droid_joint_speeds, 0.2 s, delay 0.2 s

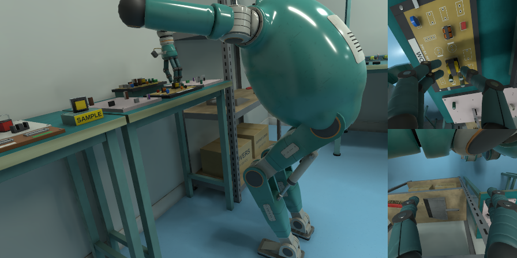R joints 53 110 40 135 -30 113 166, 220 -283 1036, 1 -1 -100, 0 100 -1, 126, tips 0 -75 146, 12 74 147, -12 74 147. L joints 118 83 -74 123 -75 87 52, 432 212 861, -2 -2 -100, 96 -27 -2, 33, tips 0 24 145, 12 -28 147, -12 -24 148. Torso joints 331. Base. Camera -321 1001 949, 62 -73 -29, -78 -61 -12

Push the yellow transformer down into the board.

[0.00, 0.00, 0.00, 0.00, 0.00, 0.00, 0.00, 0.00, 0.000, 0.000, 0.000, 0.000, 0.000, 0.000, 0.000, 0.000, 0.000, -0.01, 0.11, 0.04, 0.28, -0.05, -0.05, 0.17, 0.73, 0.000, 0.006, 0.000, 0.000, 0.000, 0.000, 0.000, 0.000, 0.000, 0.000, 0.000, 0.000, 0.00]
